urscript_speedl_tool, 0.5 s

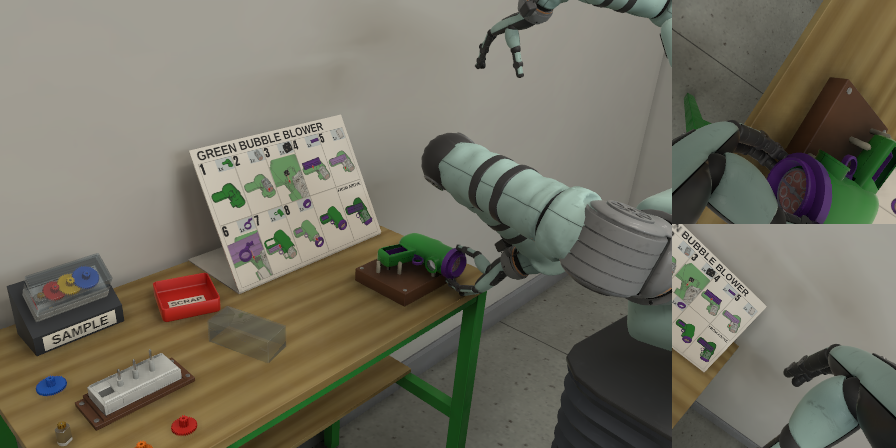R 325 244 1252, 0 100 0, -59 0 81, 81, tips 13 -10 103, 18 89 104, 3 90 105. L 255 615 1124, -65 -1 76, 19 -97 16, 56, tips 12 -5 104, 18 -73 105, 3 -74 105. Base. Camera 674, 1 43 91, 100 -2 0

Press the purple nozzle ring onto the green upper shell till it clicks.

speedl(in_tool([-0.001, 0.000, 0.000, 0.00, 0.00, 0.00]), a=5) # right
rq_move(0) # right
set_thumb([0.000, 0.000, 0.000]) # right
set_index([0.000, 0.000, 0.000]) # right
set_middle([0.000, 0.000, 0.000]) # right
speedl(in_tool([0.000, 0.000, 0.009, 0.00, 0.00, 0.00]), a=5) # left
rq_move(126) # left
set_thumb([-0.003, 0.001, 0.001]) # left
set_index([0.000, 0.000, 0.000]) # left
set_middle([0.000, 0.000, 0.000]) # left
set_base([0.000, 0.000, 0.000])
